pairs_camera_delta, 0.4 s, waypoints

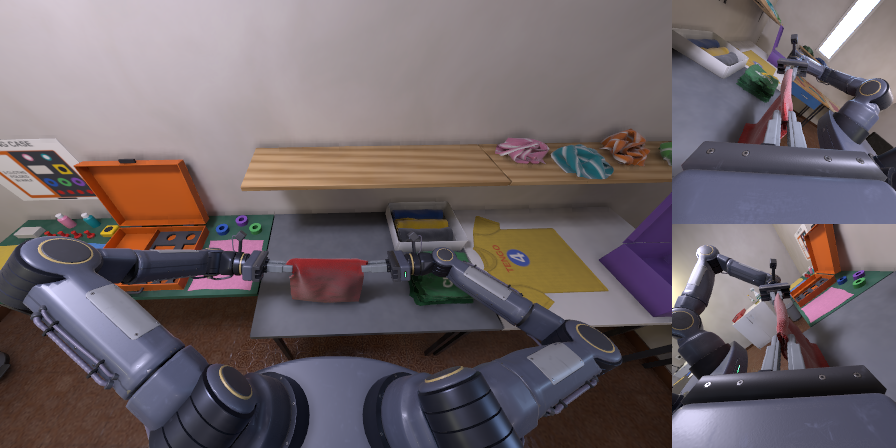R 89 130 677, -99 8 10, 7 -29 95, 9. L -142 131 677, 99 9 9, 6 29 -96, 8. Base. Head 0 48. Camera 843, 0 -67 -74

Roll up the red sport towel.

R: position x=+1 y=-6 z=+5 rotation rx=-28.5 ry=+1.7 rz=+3.2 grip=-5 | L: position x=-2 y=-7 z=+4 rotation rx=-28.6 ry=-2.0 rz=-3.5 grip=-4 | base forward=+0 left=+0 turn_left=+0.0 | head pan=+0.1 tilt=+0.0
